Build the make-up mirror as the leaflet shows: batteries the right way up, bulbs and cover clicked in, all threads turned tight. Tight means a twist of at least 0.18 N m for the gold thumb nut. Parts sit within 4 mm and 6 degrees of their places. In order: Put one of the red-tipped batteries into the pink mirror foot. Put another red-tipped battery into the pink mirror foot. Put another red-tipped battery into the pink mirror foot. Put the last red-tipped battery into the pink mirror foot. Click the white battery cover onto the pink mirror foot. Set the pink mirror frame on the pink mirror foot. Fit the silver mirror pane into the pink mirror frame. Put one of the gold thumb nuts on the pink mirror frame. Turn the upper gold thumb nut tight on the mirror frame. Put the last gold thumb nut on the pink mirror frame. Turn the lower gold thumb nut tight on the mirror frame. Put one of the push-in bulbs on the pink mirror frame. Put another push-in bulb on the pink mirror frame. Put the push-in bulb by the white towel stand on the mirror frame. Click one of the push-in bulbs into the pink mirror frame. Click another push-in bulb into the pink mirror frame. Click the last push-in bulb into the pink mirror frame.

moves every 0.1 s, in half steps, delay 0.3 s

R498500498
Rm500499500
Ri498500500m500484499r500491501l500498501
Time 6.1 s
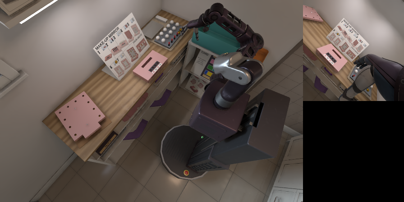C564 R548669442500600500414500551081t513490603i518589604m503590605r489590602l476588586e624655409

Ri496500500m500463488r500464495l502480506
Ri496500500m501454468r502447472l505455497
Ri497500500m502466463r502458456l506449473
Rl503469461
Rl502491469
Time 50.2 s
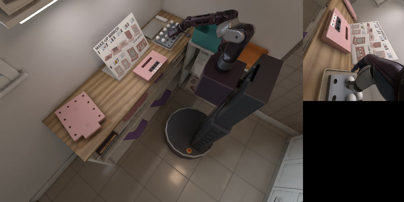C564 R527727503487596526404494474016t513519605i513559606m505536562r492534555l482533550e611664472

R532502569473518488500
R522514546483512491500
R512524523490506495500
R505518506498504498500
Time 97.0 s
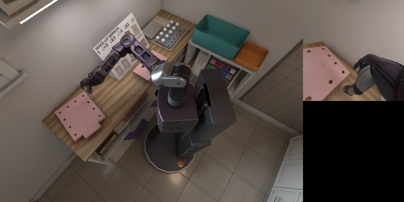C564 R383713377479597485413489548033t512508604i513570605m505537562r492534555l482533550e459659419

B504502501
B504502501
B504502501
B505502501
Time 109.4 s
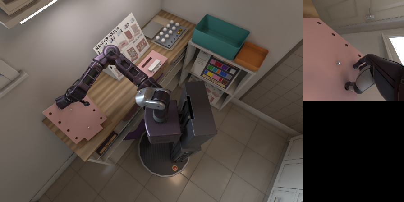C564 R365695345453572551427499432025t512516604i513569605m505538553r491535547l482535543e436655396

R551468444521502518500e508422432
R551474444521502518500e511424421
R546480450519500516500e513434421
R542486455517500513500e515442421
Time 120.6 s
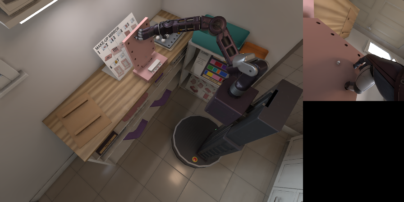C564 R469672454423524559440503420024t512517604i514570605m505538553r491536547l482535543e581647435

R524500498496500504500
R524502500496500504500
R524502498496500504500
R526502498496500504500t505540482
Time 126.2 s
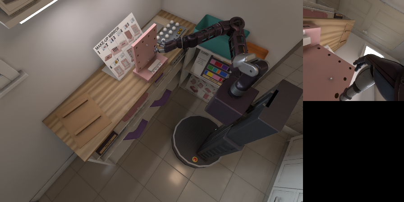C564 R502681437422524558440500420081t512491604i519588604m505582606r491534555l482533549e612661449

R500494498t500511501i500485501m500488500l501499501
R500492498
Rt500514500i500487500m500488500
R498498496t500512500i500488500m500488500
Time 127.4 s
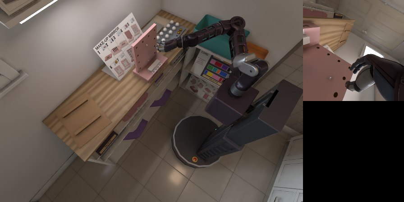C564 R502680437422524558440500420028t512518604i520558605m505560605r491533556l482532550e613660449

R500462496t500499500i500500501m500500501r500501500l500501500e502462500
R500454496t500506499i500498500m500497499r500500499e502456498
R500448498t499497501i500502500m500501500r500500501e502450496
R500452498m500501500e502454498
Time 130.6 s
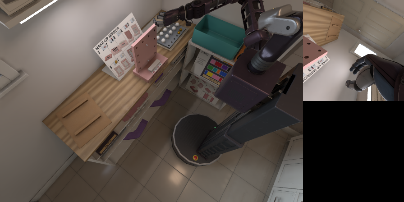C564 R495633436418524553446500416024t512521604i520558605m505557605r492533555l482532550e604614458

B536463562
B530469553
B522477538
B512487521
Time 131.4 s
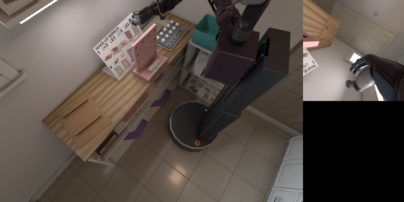C564 R466634439407524529470500405024t512521604i520558605m505557605r492533555l482532550e566614486

B503497504
B503496506
B504495508
B504494508
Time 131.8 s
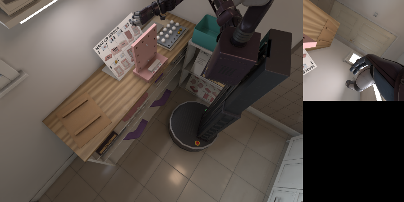C564 R465634438407524528471500404024t512521604i520558605m505557605r492533555l482532550e565614487

B505494509
B506494510
B506494510
B506493511
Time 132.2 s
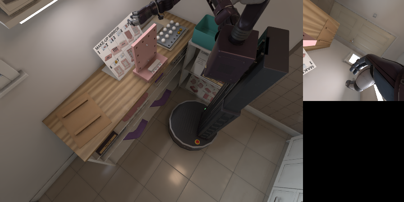C564 R463634438406524526473500404024t512521604i520558605m505557605r492533555l482532550e562614489

B506493512
B507492512
B507492513
B507492513
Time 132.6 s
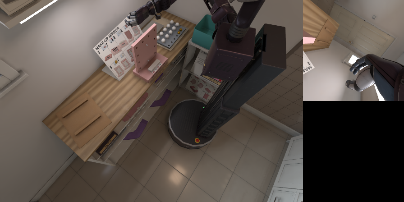C564 R460634437406524523476500403024t512521604i520558605m505557605r492533555l482532550e556614491

B507492513
B507492513
B507492513
B507493512
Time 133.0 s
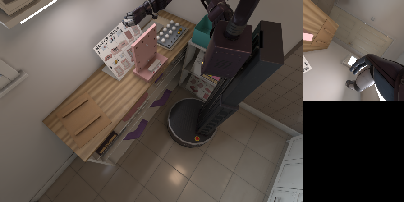C564 R456634436405524519480500402024t512521604i520558605m505557605r492533555l482532550e550614494

B507493511
B506493511
B506493511
B506494510
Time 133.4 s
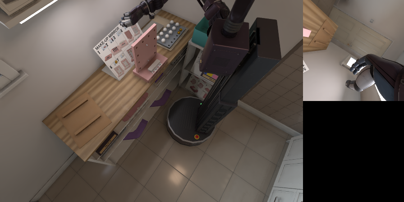C564 R452634435404524516484500401024t512521604i520558605m505557605r492533555l482532550e544614497

B505494509
B504495508
B504496507
B503496506
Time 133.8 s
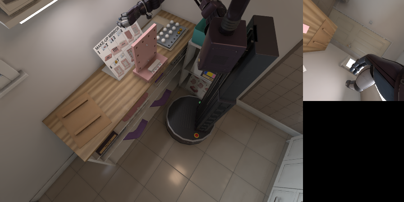C564 R449634434404524513487500401024t512521604i520558605m505557605r492533555l482532550e539614499

B503497505
B502498503
B501498502
hold
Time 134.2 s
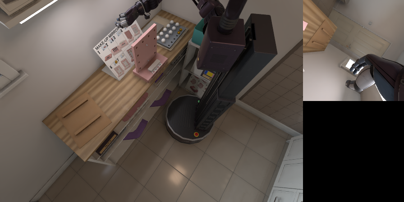C564 R447634433404524511489500401024t512521604i520558605m505557605r492533555l482532550e536614500

hold
B501500501
hold
B501499502
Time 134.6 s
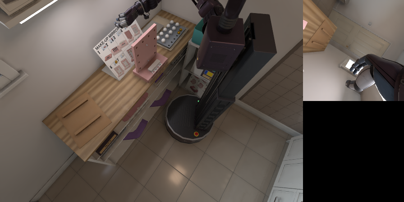C564 R447634434404524510489500401024t512521604i520558605m505557605r492533555l482532550e535614500

hold
B501498503
B502498503
B503498504
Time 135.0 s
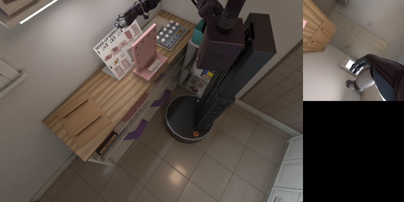C564 R446634433403524510490500401024t512521604i520558605m505557605r492533555l482532550e535614500

B503497504
B502497505
B502497505
B503497505
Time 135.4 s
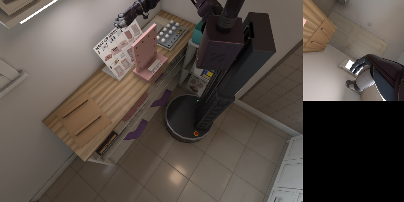C564 R445634433403524509491500400024t512521604i520558605m505557605r492533555l482532550e533614501

B503496505
B503496506
B503496506
B504496506
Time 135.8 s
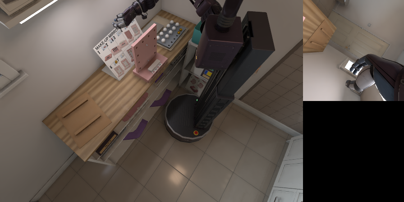C564 R443634432403524507492500400024t512521604i520558605m505557605r492533555l482532550e530614502

B504496506
B504496507
B503496507
B503496506
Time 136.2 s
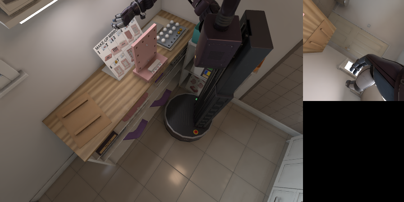C564 R442634432403524506494500400024t512521604i520558605m505557605r492533555l482532550e527614503

B504496506
B504496507
B503496506
B503497506
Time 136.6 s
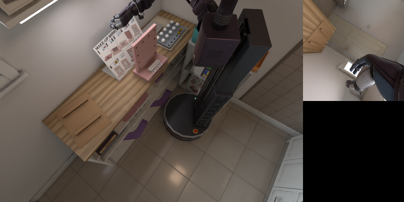C564 R440634431403524504496500400024t512521604i520558605m505557605r492533555l482532550e524614504

B503497506
B503496506
B503496505
B503497504
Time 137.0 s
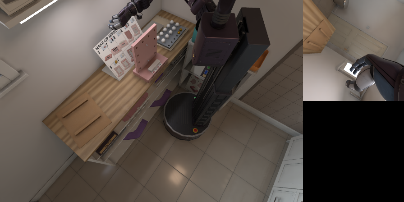C564 R438634430403524502498500400024t512521604i520558605m505557605r492533555l482532550e521614504

B503498504
B502498504
B502498504
B502498503
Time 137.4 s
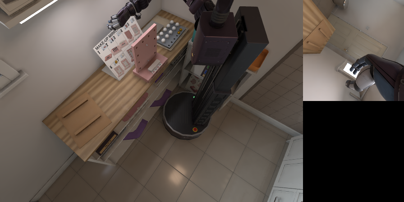C564 R436634430403524500500500400024t512521604i520558605m505557605r492533555l482532550e518614505

B501498502
B501498502
hold
B501500501
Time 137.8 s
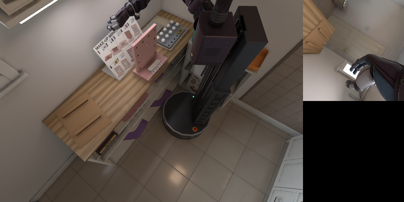C564 R435634429403524500500500400024t512521604i520558605m505557605r492533555l482532550e516614505

hold
hold
hold
hold
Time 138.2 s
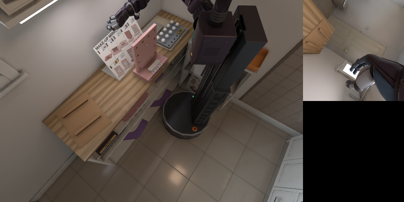C564 R435634429403524499501500400024t512521604i520558605m505557605r492533555l482532550e516614505

R502500500
R495506518498506496500
R486520553497520490500e514520519
R480542601495534482500e527540534
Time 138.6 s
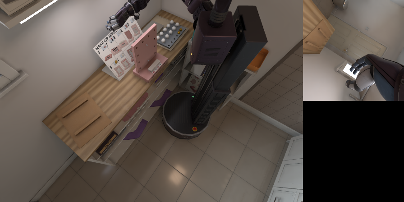C564 R435634429403524499501500400024t512521604i520558605m505557605r492533555l482532550e516614505

R484570647496546472500e544552546
R501598685495556459500e560562551
R535626706496560448500e578564553
R578650717497558434500e600560552
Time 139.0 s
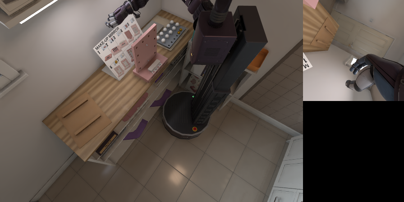C564 R431644450409537520478498402024t512521604i520558605m505557605r492533555l482532550e522621512

R627656707494550423500e613556545
R668646680486542421500e622546534
R695624646480532422500
R702594607474522430500
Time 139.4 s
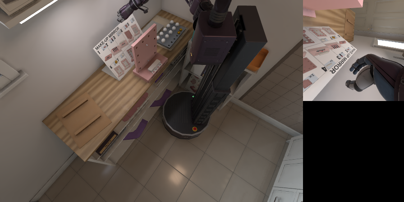C564 R448675496449571548444514419024t512521604i520558605m505557605r492533555l482532550e541634522

R689560572471514441500
R665534546470510453500
R628514525473506466500
R587502511480504478500
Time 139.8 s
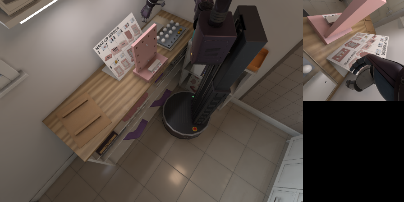C564 R490696520498593538441530425024t512521604i520558605m505557605r492533555l482532550e568639525

R548498506489502489500
R516498501
hold
R496500498500500498500
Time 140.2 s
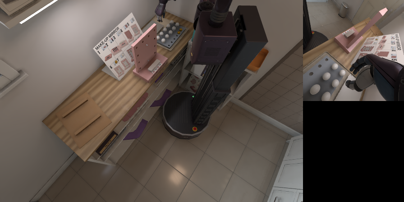C564 R512698524515596523444527422024t512521604i520558605m505557605r492533555l482532550e580639523

hold
R494502498
R482514501
R463528505
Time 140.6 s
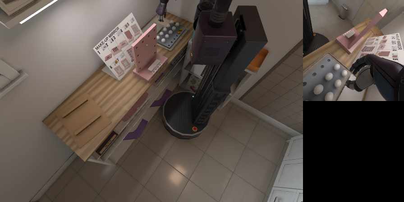C564 R512698524516596522444528422024t512521604i520558605m505557605r492533555l482532550e580639523

R445540510
R437548513
R433550513500498500500
R433550513
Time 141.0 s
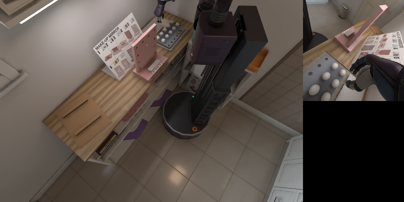C564 R505704525516596522444527422024t512521604i520558605m505557605r492533555l482532550e571639525

R433550513
R433550513
R433552511502500500500
R439552509
